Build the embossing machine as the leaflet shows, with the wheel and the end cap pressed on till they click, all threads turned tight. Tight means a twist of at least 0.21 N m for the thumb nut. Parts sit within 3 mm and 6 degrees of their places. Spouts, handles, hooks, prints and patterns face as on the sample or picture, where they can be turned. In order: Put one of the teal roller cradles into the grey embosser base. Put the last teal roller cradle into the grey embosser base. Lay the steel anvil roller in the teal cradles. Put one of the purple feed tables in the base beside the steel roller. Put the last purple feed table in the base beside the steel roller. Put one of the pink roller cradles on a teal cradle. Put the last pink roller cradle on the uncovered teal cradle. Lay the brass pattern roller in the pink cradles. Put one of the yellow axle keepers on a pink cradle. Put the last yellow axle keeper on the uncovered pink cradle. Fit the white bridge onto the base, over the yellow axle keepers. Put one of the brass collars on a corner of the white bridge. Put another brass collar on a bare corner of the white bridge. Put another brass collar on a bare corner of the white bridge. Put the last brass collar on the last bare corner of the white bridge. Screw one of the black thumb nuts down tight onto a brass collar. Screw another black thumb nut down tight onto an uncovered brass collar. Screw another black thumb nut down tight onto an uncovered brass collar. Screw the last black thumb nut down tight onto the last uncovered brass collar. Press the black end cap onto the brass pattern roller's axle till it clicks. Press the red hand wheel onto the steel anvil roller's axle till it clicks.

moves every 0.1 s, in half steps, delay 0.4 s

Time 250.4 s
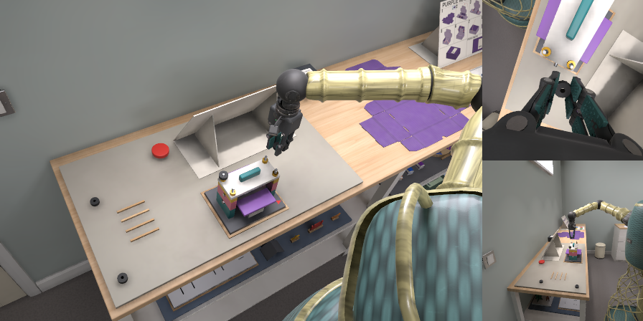C551 R545720446500600500430500571022e661639428

R498508500500500500500
hold
hold
R500500498
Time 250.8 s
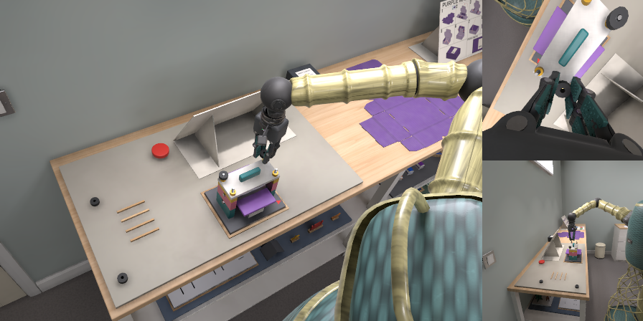C551 R537722440500600500421500562022e653634430

hold
hold
hold
hold
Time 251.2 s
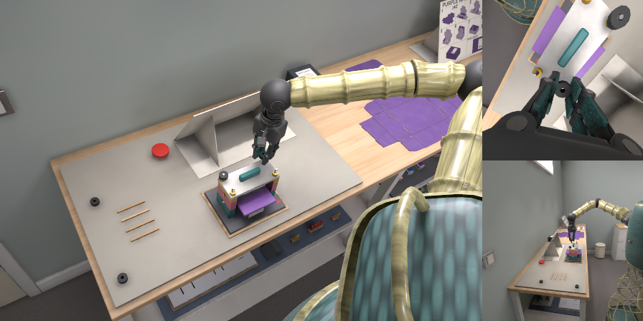C551 R537723440500600500421500562022e653635431

hold
hold
hold
R500498500
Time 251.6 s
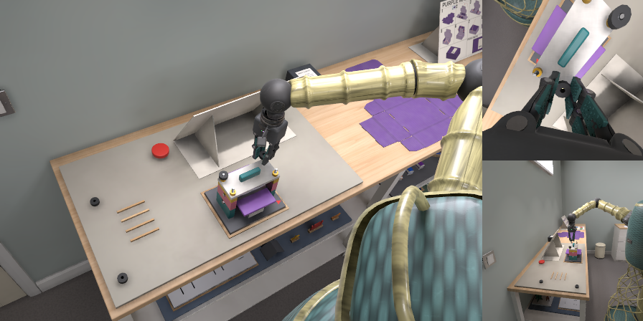C551 R537723440500600500421500562022e653635431

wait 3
R502500500
R504500502
R504500506
R505502508
